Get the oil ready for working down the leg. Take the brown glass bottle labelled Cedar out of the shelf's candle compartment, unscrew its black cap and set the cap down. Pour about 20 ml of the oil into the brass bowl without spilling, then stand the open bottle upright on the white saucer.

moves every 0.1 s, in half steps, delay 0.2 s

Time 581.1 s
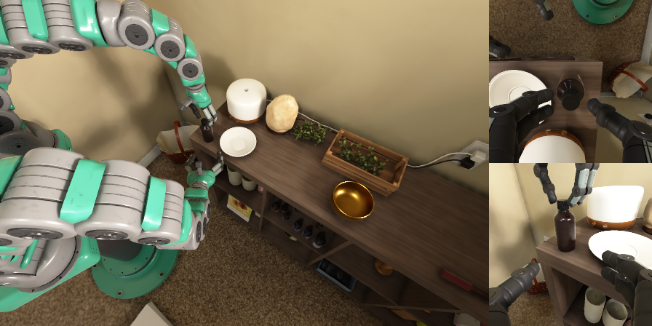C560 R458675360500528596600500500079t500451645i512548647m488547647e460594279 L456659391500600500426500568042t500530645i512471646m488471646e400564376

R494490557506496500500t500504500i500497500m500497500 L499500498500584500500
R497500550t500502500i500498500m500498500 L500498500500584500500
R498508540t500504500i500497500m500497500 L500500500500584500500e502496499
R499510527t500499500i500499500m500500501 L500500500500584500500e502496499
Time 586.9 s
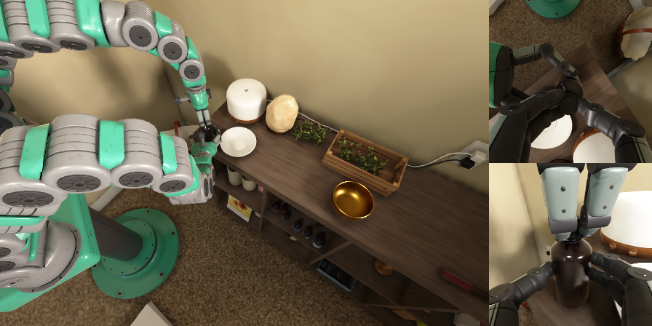C560 R456676389495524597600500505039t500473644i512529646m488529647e459598305 L457661391500600500475500597012t500515644i512485646m488487646e401564376

L498498501500470500500t500482492i500515494m500515494
L498498501500448500500t500484493i500513495m500513494
L496498499500430500500t500485494i500512495m500512495
L496498499500418500500t500486495i500511496m500511496
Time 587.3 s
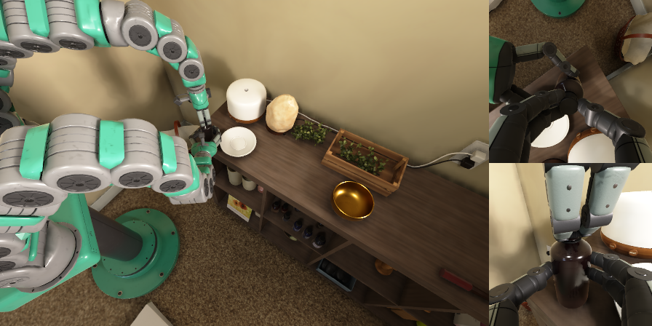C560 R456676389495524597600500505039t500473645i512529646m488529647e459598305 L457660392500600500466500594012t500515644i512485646m488487646e401564376

L496498499500414500500t500487495m500510496
L498498499502412499500i500511496
L498498499502412499500t500489496i500510497m500509497
L497498497500412500500
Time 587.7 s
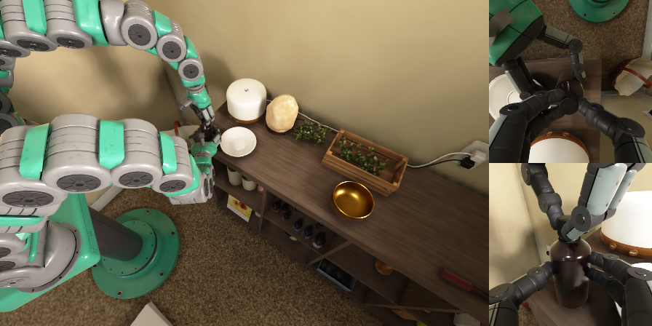C560 R456676389495524597600500505039t500472645i512528646m488528646e459598305 L456660391500600500420500560013t500516645i512485646m488486646e401562376

L498498499500412500500m500509496
L498498499500412500500i500511496m500510496
L499498496500412500500
L499498496500412500500
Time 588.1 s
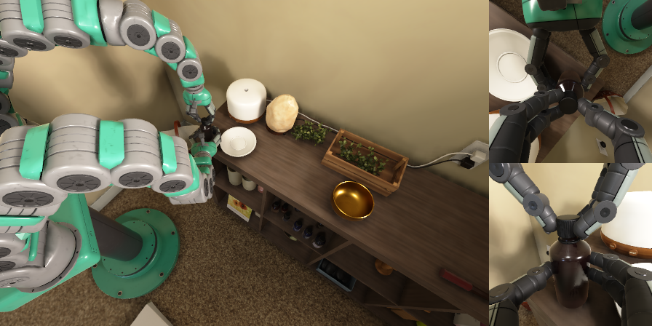C560 R456676389495524597600500505039t500472645i512528646m488528646e459598305 L455660391500600500400500491013t500515645i512484647m488486647e401561374

L499498498500412500500
L499498498500412500500
L501498498500412500500
L501498498500412500500
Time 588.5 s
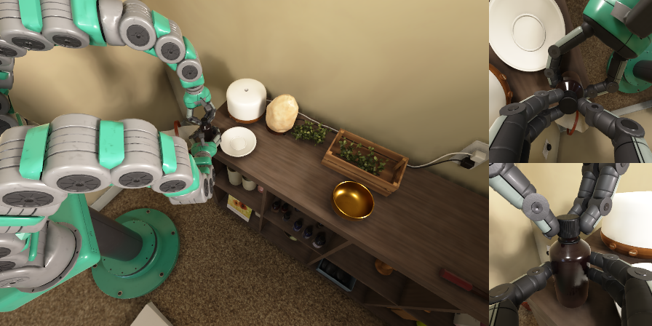C560 R456676389495524597600500505039t500472645i512528646m488528646e459598305 L455660390500600500427500432013t500515645i512484647m488486647e401561374

L502498499500412500500
L502498499500410500500
L502498499500412500500
L502500499500412500500
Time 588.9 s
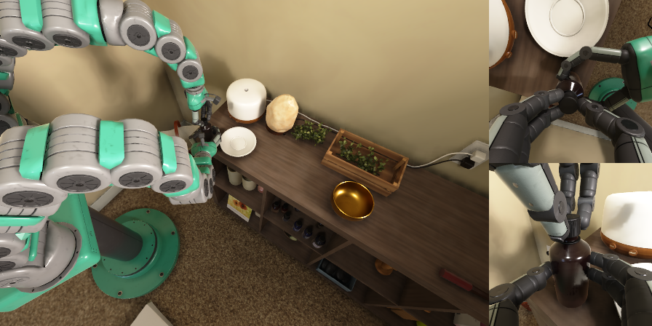C560 R456676389495524597600500505039t500472645i512528646m488528646e459598305 L456660390500600500475500403013t500516645i512484647m488486647e402561374

L502500499500412500500
L502498499500412500500
L502498499500412500500
L502498501500412500500
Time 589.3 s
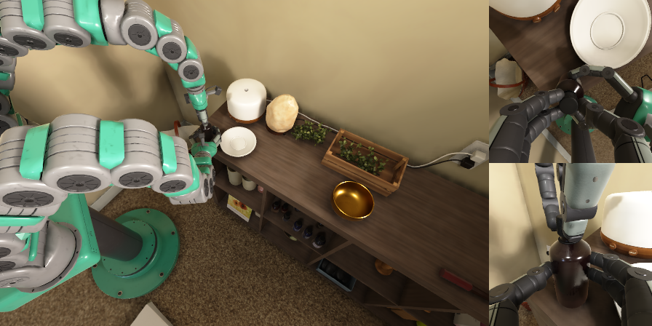C560 R456676389495524597600500505039t500472645i512528646m488528646e459598305 L456660390500600500547500412013t500516645i512484647m488486647e402561375

L501498502500412500500
L501498502500414500500
L501498502500420500500
L501500502500438500500
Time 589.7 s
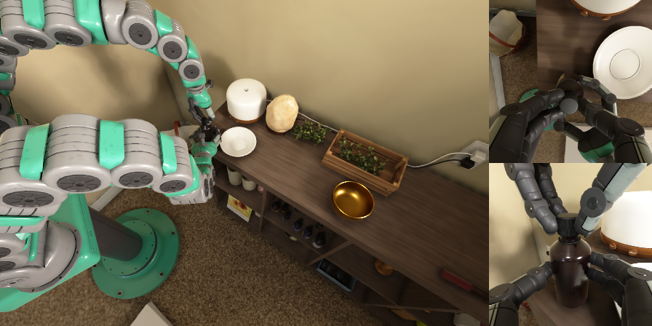C560 R456676389495524597600500505039t500472645i512528646m488528646e459598305 L457660390500600500587500451013t500516645i512484647m488486647e403561375

L501500502500460500500
L501494502500480500500
L500488500
L500482500
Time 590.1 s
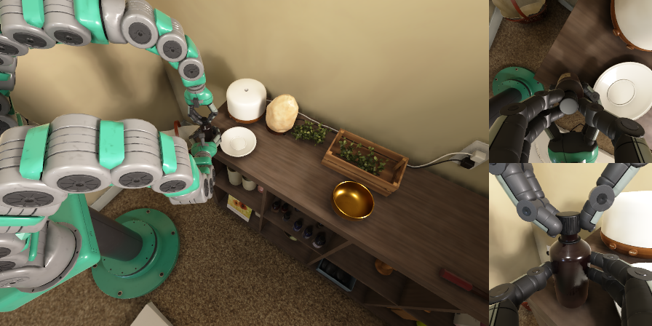C560 R456676389495524597600500505039t500472645i512528646m488528646e459598305 L457659390500600499600500497013t500516645i512484647m488486646e402560376

Rt500525491i500480495 L500478500
L500480500
L500486500
hold
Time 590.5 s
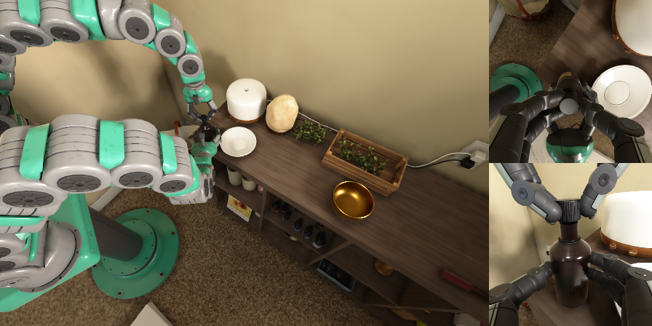C560 R456676389495524597600500505039t500472645i512528646m488528646e459598305 L457656391500600500600500498013t500516645i512484647m488486646e402558376

L502498499
hold
hold
L502498506500502500500
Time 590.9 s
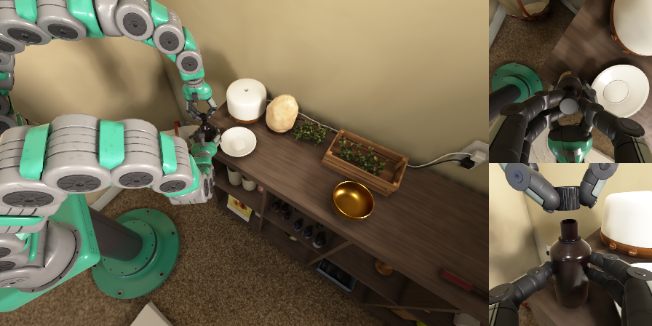C560 R456676389495524597600500505039t500472645i512528646m488528646e459598305 L457654391500600499600500498013t500516645i512484647m488486646e401557376

L502498516500506500500
L503498528500512500500
L506498538502516499500
R500496500 L507500542502520499500
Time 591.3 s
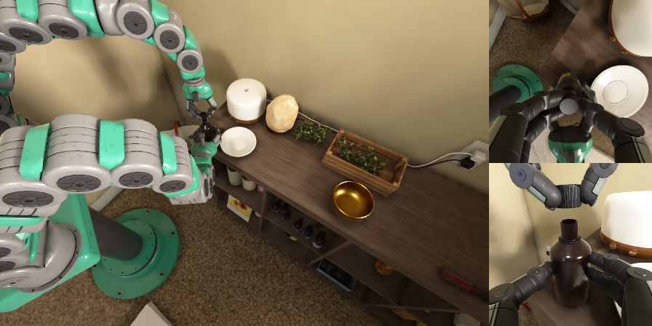C560 R456676389495524597600500505039t500472645i512528646m488528646e459598305 L457654393500600499600500495013t500516645i512484647m488486646e402558379

R500488500 L506506540500520500500
R505478497 L502516531500520500500
R513470493499502498500 L501526518500518500500
R525464483499504498500 L502532506500518500500e503526505
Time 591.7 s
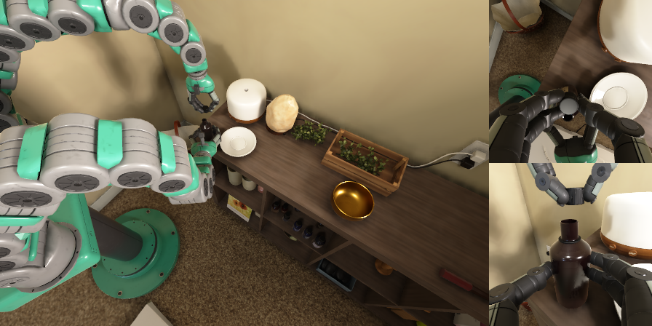C560 R456674389495524597600500505039t500472645i512528646m488528646e459596305 L458654400500600500599500483013t500516645i512484647m488486646e403559384

R537462476499506496500 L501538502500518500500
R551464468497508495500e501466456 L499546498500516500500
R563470463497510495500e504470453 L500552494499514498500
R569474457498512494500 L498560492500514500500
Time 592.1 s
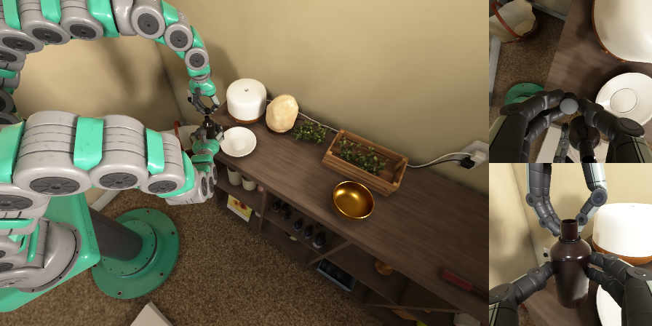C560 R461667386498525597600498502039t500472645i512528646m488528646e457589300 L459661403500600500595500469013t500516645i512484647m488486646e404564386

R573480456498514494500 L498566492502512499500
R573482456496514493500 L502562491501510498500
R573484456496512493500 L500554492500508500500
R574486458496512493500 L501540496
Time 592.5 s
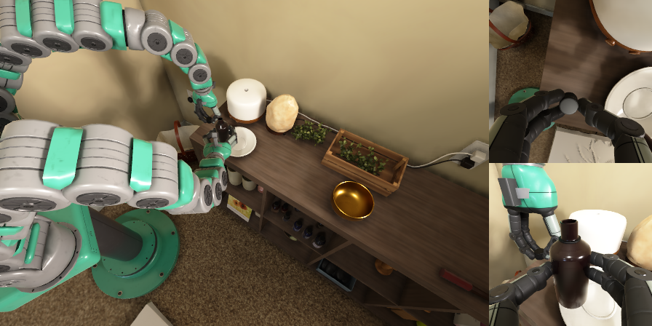C560 R476662377507527596600494494039t500472645i512528646m488528646e459584291 L459673401500600500592500460013t500516645i512484647m488486646e407571385

R574490458497512495500 L501530498
R570490459498512494500 L502518499
R570490459498512494500 L500512500
R568490459496512493500
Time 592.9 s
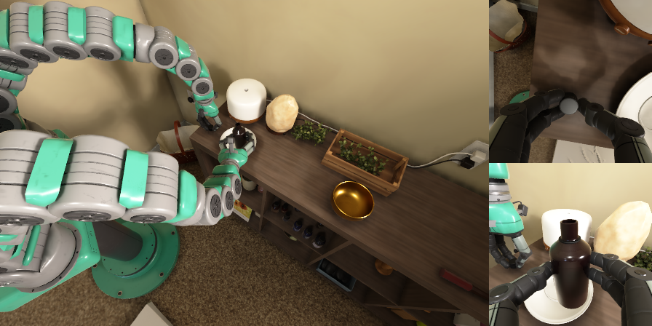C560 R494659366518529594598489485039t500472645i512528646m488528646e462581282 L459683400500600500590500457013t500516645i512484647m488486646e409578385

R570490459496512493500 Lt500492497i500508497m500507498
R570492461498512494500 Lt500497499i500503499m500502499
R568494459498512494500 Lt500501500i500499500m500499500
R570492459496512493500 Lt500501500i500499500m500499500
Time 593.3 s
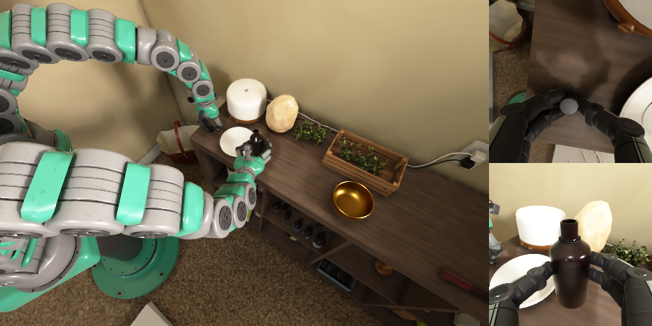C560 R509657358527530592596484477039t500472645i512528646m488528646e464581277 L459684400500600500590500457014t500516645i512484647m488486647e409578385

R570490459496512493500 Lt500502500i500498500m500498500
R570492459496514493500 Lt500502500i500498500m500497500
R570496459497514495500 Lt500506500i500495500m500492500
R570494459497512495500 Lt500511500i500489500m500487500
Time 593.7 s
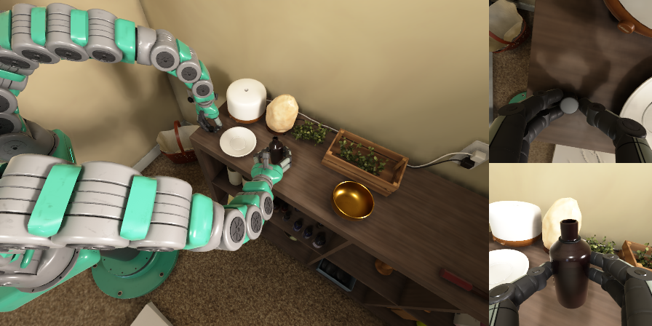C560 R523656350534530589593479471039t500472645i512528646m488528646e467582273 L459684400500600500590500457017t500518646i512482647m488485647e409578385

R572494458498512492500 L500498500
R570496459498512492500 L500492500
R570496459496512493500 L500484500
R570494459496514493500 L498470501499500498500t500501500
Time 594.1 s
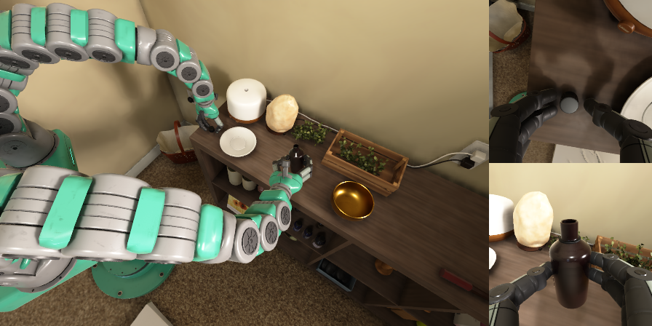C560 R538654341543531585590475464039t500472645i512528646m488528646e470583270 L459684400500600500590500457036t500527646i512474647m488474647e409578385

R568496461498514494500 L496458501501500496500t500502500i500498500m500498500
R572496458498512494500 L488448501503500489500t500505500i500496500m500496500
R571500456496512493500 L478444504504500484500t500504500
R568500459496514493500 L472446503505502478500
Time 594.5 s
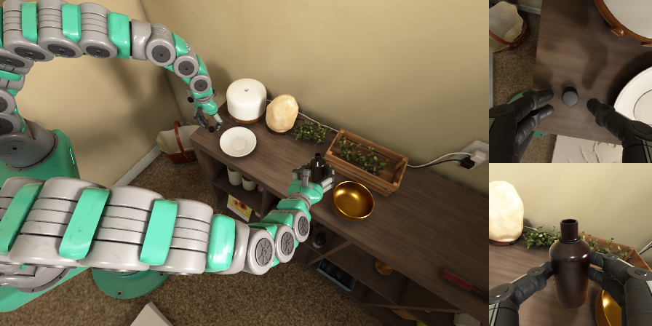C560 R554653332551530580585470457039t500472645i512528646m488528646e475587267 L458678400502600500590499457042t500530646i512471647m488471647e407573384

R566498462496514493500 L466450505505502474500e439444448
R568502461496512493500 L463450508508500469500
R572504458498512492500 L460450513510498468500
R568504459498514492500 L458452507508498469500
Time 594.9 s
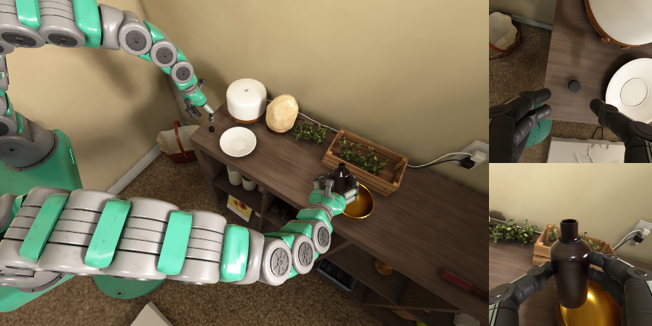C560 R569653323559530575580465451039t500472645i512528646m488528646e479592264 L453667401518598503588485456049t500534646i512467647m488468647e396560374

R565504462496512491500 L464456505507500471500
R556508469491508488500 L472468503507500480500
R547508473488504485500 L482480501505500486500
R534506479485500481500 L490490501504500493500
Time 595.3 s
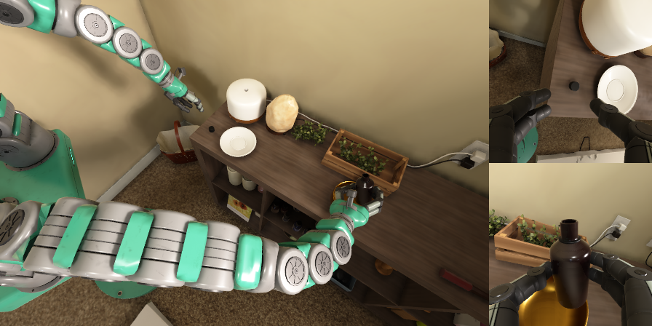C560 R585655313567528569573458446039t500472645i512528646m488528646e486602262 L444656403542590509582466455049t500534646i512467647m488467647e377545375

R521508486480498480500 L496498501
R514504490478494479500
R511504493478492479500
R511504493478492479500
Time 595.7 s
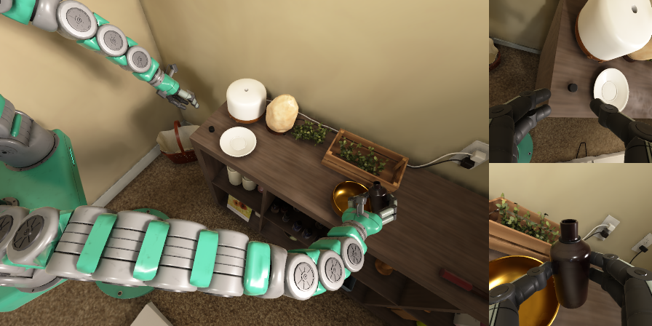C560 R592656309570527566567444451039t500472645i512528646m488528646e488606261 L442653404547588511581463454049t500534646i512467647m488467647e374544377

R509504496478492479500e504514507
R507502496480494480500
R506504498483494484500
R505502497489496489500 L500500500
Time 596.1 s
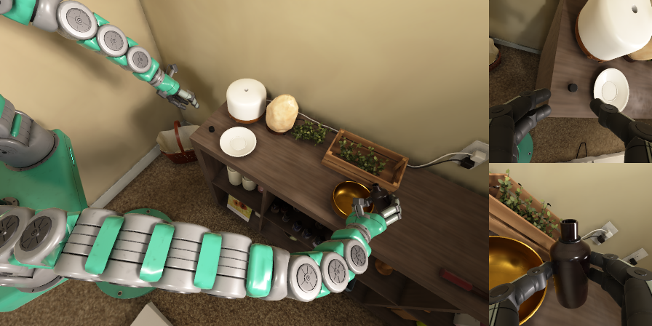C560 R594657308570527566559426468039t500472645i512528646m488528646e489609261 L442653404547588511581463454049t500534646i512467647m488467647e374544376

R504502499492498492500
hold
hold
R500500500
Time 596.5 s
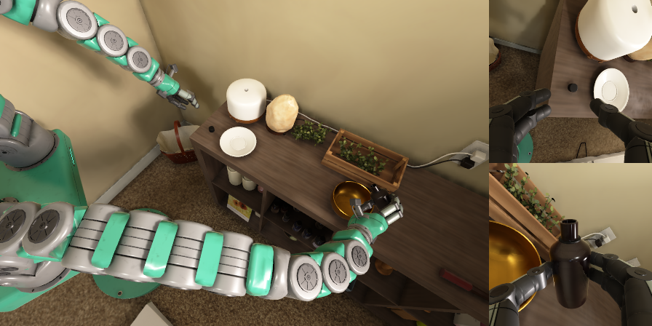C560 R595657307571527565553419476039t500472645i512528646m488528646e489610261 L442653404547588511581463454049t500534646i512467647m488467647e374544376

hold
R500500500500498500500
hold
hold
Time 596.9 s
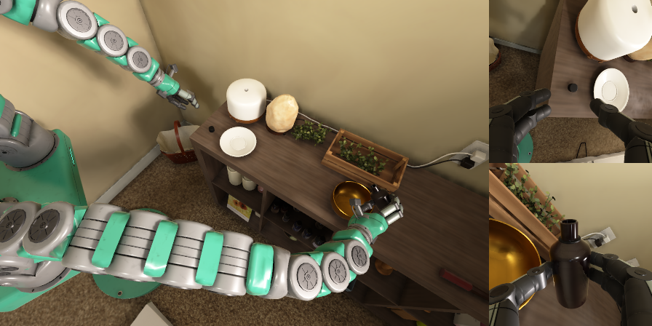C560 R595657307571527565553419476039t500472645i512528646m488528646e489610261 L442653404547588511581463454049t500534646i512467647m488467647e374544376

R501502496497500497500
R504502493492498492500
R506502490487496489500
R508502490484494486500
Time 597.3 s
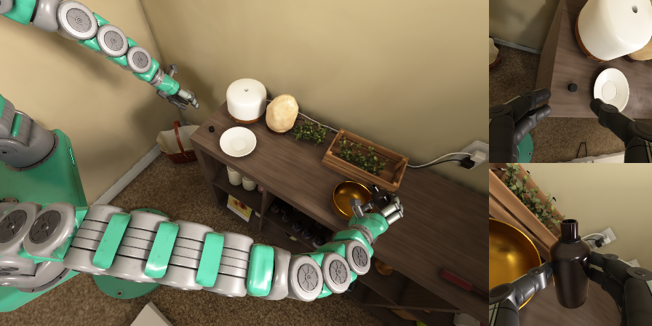C560 R595657307570527566553418477039t500472645i512528646m488528646e489610261 L442653404547588511581463454049t500534646i512467647m488467647e374544376

R509502494483492482500
R507502496483492482500
R506500498481494482500
R504500501481494482500
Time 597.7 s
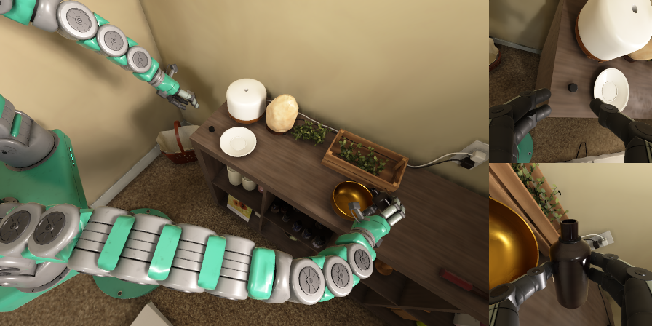C560 R597658305570527566545411489039t500472645i512528646m488528646e490613260 L442653404547588511581463454049t500534646i512467647m488467647e374544376

R504500501483494484500
R504500501486494485500
R502500501489494489500
R500502500492496492500
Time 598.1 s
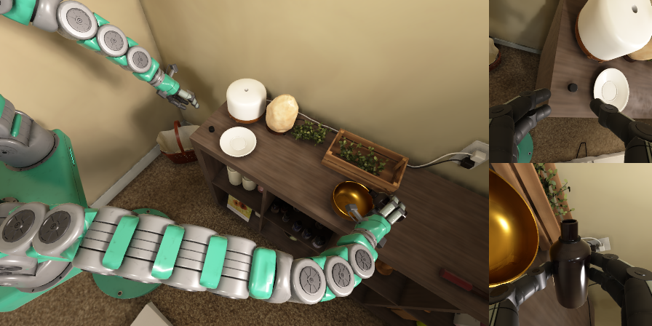C560 R598659304570527566532405505039t500472645i512528646m488528646e491615260 L442653404547588511581463454049t500534646i512467647m488467647e374544376

R500502500494498493500
hold
R502502499498500499500
hold
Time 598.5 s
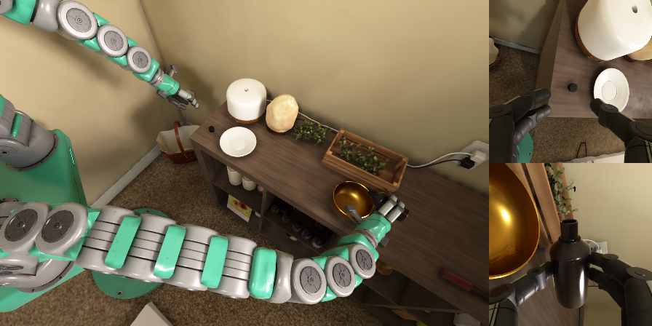C560 R598659305570527566526404511039t500472645i512528646m488528646e491616260 L442653404547588511581463454049t500534646i512467647m488467647e374544376

hold
hold
hold
hold
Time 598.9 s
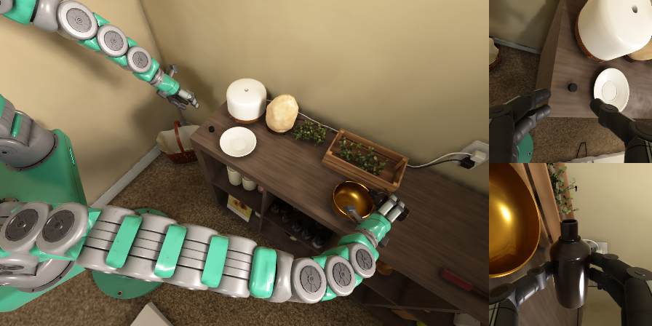C560 R599659305570527566526404512039t500472645i512528646m488528646e491616261 L442653404547588511581463454049t500534646i512467647m488467647e374544376

hold
R500500500498500499500
R500500500497498497500
hold
